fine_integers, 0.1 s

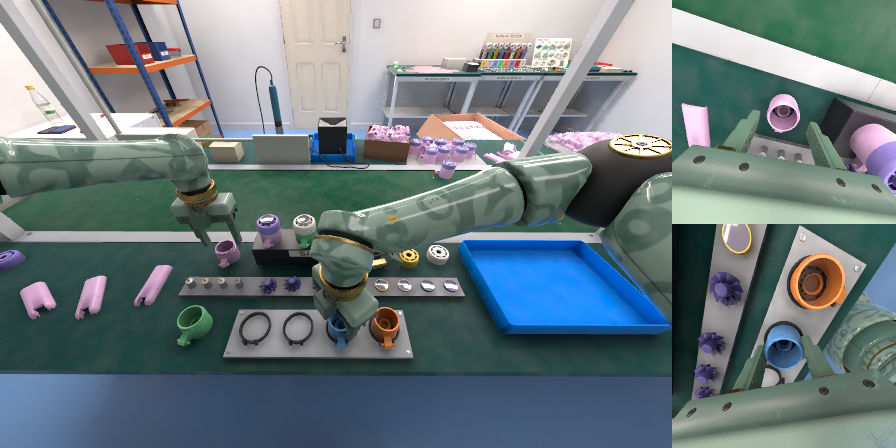R 421 -10 43, -1 0 -100, -80 -59 0, 48. L 607 276 65, 0 -1 -100, 6 -100 1, 66. Base. Head 0 42. Camera 231 0 456, 74 0 -67, 0 -100 0
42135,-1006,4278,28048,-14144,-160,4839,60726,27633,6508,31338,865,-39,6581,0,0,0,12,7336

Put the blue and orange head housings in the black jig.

42193,-995,4223,28045,-14142,-170,6239,60887,27842,4333,31341,728,-52,6581,-14,0,-1,26,7335
